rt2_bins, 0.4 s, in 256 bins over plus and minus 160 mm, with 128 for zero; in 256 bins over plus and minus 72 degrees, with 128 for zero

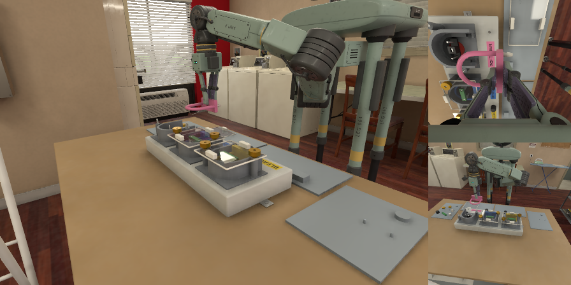R 589 -164 168, -1 0 -100, -100 6 1, 11. Base. Camera 1073 500 309, -56 -75 -34, -79 61 -3

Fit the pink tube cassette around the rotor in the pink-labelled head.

0 185 103 121 128 128 128 241 128 128 128
